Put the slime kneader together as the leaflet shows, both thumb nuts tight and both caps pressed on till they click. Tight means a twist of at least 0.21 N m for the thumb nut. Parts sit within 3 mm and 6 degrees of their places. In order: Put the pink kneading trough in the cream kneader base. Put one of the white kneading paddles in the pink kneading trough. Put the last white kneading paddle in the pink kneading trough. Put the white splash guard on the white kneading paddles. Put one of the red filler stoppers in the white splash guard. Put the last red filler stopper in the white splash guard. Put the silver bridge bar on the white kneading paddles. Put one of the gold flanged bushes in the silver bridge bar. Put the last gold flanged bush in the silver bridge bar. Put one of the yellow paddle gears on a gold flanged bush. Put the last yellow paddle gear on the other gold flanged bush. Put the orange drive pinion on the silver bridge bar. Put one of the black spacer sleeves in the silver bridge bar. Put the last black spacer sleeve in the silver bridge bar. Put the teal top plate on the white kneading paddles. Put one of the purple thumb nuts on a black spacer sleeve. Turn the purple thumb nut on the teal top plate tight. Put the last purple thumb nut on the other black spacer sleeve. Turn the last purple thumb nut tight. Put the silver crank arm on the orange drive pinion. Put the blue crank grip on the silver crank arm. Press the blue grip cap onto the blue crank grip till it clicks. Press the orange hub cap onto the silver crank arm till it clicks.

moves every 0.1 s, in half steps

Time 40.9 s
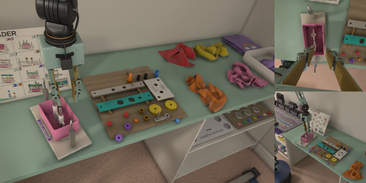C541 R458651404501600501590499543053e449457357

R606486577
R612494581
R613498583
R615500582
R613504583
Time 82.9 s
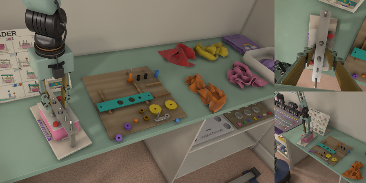C541 R445662404499600501580500560047e440465369

R503442501500500500493
R517442504
R537450512
R569462523498504501500
R598470531497506499500
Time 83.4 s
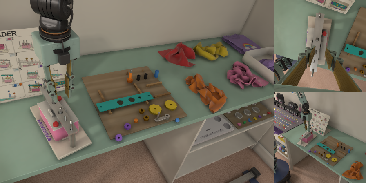C541 R453649406499600501580500559040e443457357

R617482539499506498500
R625490542499506498500
R629500541499508498500
R629508541500508496500
R629516541500506496500
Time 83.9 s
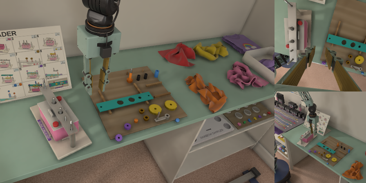C541 R484647416497600500584502554040e461462358

R629520541500506496500
R629530541500508496500
R625538540502508493500
R619552538502506493500
R612564536502506493500
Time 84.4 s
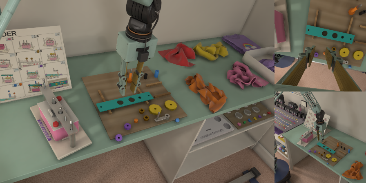C541 R515654426497600499587503549040e481475366

R595576530502506495500
R576582525504506494500
R548578514504504494500
R527568509
R508550503502502495500
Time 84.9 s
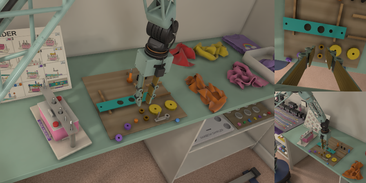C541 R532673431498600499589502546040e495492375

R503532501
R500514500
R500504500
hold
hold
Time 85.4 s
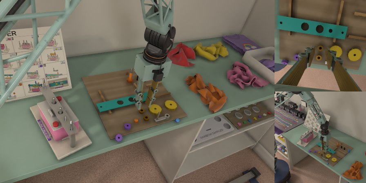C541 R533677432500600500589500545040e496495377

R500510500
R498520501
R498536501
R500542500
R500538500
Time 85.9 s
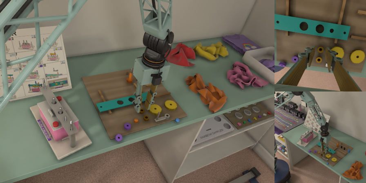C541 R532683432500600500589501545040e497499380

R501524502
hold
hold
hold
R500500500502500499460
